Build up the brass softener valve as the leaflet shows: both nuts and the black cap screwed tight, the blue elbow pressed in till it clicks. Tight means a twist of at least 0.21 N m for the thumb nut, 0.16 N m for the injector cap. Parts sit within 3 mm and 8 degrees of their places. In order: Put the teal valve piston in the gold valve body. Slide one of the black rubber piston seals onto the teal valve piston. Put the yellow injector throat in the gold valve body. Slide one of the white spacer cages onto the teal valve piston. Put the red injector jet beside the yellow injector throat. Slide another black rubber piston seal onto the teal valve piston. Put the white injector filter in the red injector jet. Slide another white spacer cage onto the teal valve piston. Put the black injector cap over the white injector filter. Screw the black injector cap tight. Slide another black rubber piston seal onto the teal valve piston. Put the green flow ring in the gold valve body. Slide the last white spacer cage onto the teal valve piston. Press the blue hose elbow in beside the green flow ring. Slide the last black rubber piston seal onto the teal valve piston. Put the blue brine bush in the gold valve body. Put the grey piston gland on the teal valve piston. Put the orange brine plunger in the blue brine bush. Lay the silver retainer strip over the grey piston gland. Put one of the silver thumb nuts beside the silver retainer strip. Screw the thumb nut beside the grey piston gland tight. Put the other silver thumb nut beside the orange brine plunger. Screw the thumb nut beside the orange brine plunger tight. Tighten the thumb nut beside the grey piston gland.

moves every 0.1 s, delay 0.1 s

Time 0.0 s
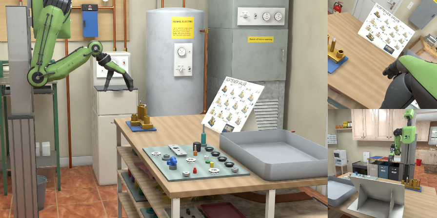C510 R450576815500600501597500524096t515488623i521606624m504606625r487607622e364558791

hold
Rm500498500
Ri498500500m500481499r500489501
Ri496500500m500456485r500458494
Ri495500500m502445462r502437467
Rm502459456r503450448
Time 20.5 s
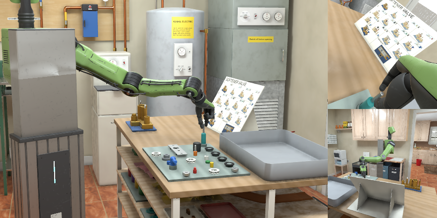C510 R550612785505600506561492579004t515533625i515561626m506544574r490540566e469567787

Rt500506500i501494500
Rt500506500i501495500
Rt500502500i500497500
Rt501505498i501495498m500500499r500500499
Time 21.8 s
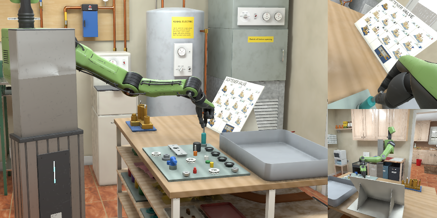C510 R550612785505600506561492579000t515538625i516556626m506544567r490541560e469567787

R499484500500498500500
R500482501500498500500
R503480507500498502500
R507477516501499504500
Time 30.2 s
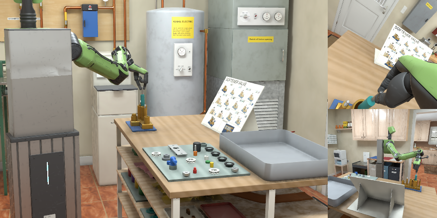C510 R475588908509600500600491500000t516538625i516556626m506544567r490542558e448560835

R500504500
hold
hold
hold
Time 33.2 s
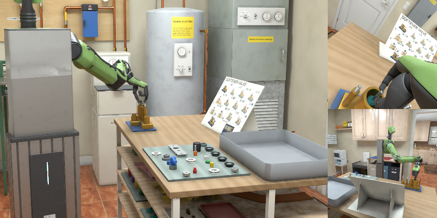C510 R475605907509600500600491500007t515531624i516563625m506544572r490540566e445566833

Rm500500502
R500495500
R499489500t499494500i499505500
R495482499t499486500i499514500
R489480498500499500500t500483500i500516500
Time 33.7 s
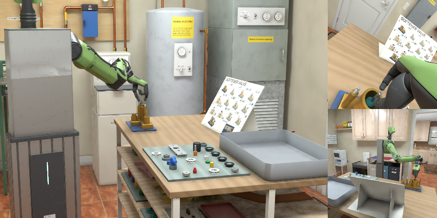C510 R474601907509600500600491500016t515525624i515569625m506544574r490540566e446565833

R479484496499498500500i500512500
R472491494499496501500
R473499495499496501500t500498500
R480504496499497501500
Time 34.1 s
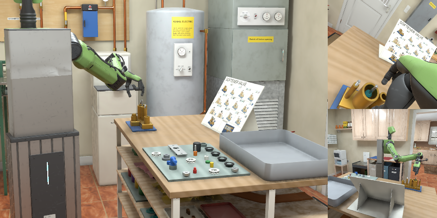C510 R464597905509600499599491505034t515513624i515580625m506544574r490540566e445567833

R489504498
hold
R500500500
hold
B500500499
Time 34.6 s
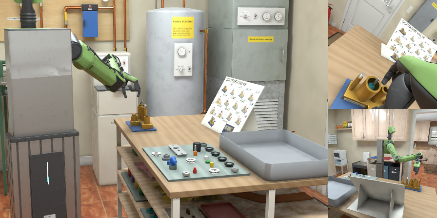C510 R461598905508600499599492506034t515513624i515580625m506544574r490540566e444569832

B500500495
B500500486
B500500476
B500500466
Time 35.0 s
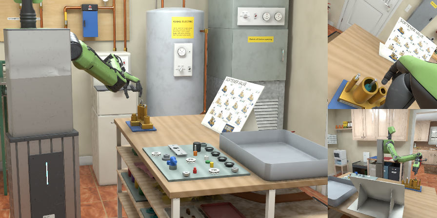C510 R467598902508600498600492502034t515513624i515580625m506544574r490540566e448569829

R502500500 B500500457
B500500448
B500500440
R500499499500501500500 B500500434
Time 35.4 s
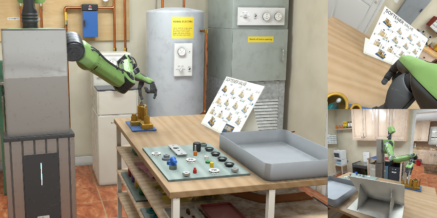C510 R487598889508600497599492490034t515513624i515580625m506544574r490540566e457568821

B500500429
B500500425
B500500421
R500500500 B500500418
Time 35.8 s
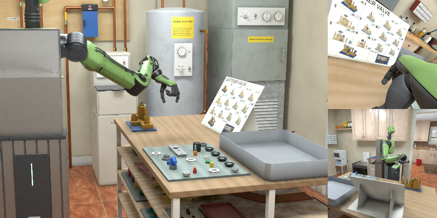C510 R521598856507600495593492465034t515513624i515580625m506544574r490540566e476568796

B500500417
B500500418
B500500420
B500500423
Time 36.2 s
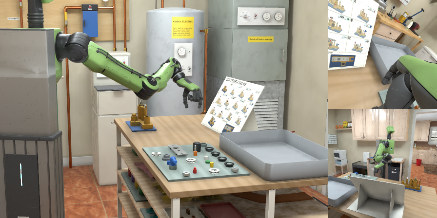C510 R545598816506600494582492444034t515513624i515580625m506544574r490540566e487568770

B500500427
B500500433
B500500439
B500500446
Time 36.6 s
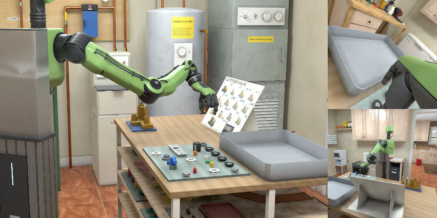C510 R557598780504600493569492428034t515513624i515580625m506544574r490540566e491568746

B500500454
B500500463
R499499501 B500500473
B500500483
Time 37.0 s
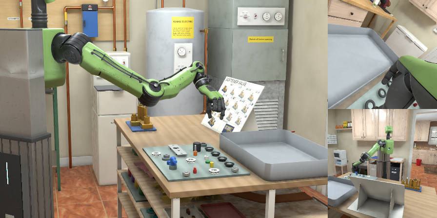C510 R561598758503600493560492421034t515513624i515580625m506544574r490540566e491568732

R499500502500499500500 B500500492
hold
hold
hold
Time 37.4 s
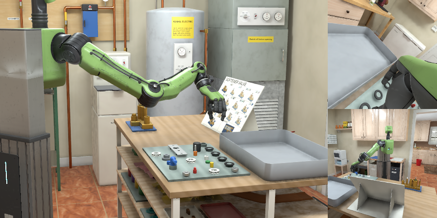C510 R561598756503600493560492420034t515513624i515580625m506544574r490540566e491568730

hold
R498510505501499500500
R496522510501497501500
R493533514502495502500
R492539516503494501500
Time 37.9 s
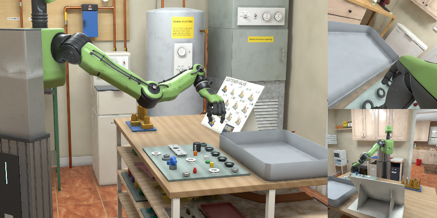C510 R560604759503600494562494422034t515513624i515580625m506544574r490540566e488572732

R491542517503494501500
R490541516504494502500
R490534512503495501500
R492524508502497501500
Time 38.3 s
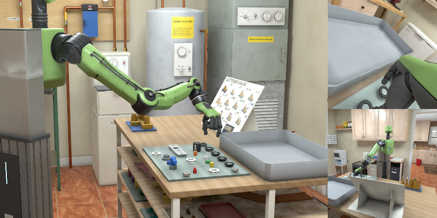C510 R556622765500600499569499428034t515513624i515580625m506544574r490540566e483579733

R496512503
R498504501
hold
hold
